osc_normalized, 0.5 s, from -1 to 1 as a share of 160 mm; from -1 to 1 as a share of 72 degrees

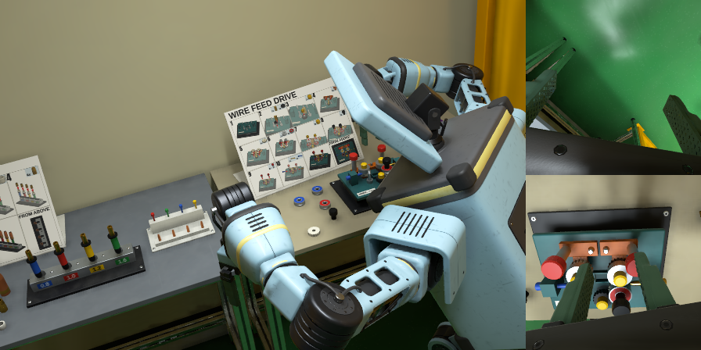R 437 -359 150, 0 0 -100, -49 -87 0, 43. L 373 421 248, 0 0 -100, 0 100 0, 110. Base. Camera -249 1123 1118, 51 -67 -54, -84 -53 -14

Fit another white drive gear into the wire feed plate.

[0.089, 0.740, -0.047, -0.002, -0.004, 0.029, 0.22, 0.000, 0.000, 0.000, 0.000, 0.000, 0.000, -1.00, 0.000, 0.000, 0.000]
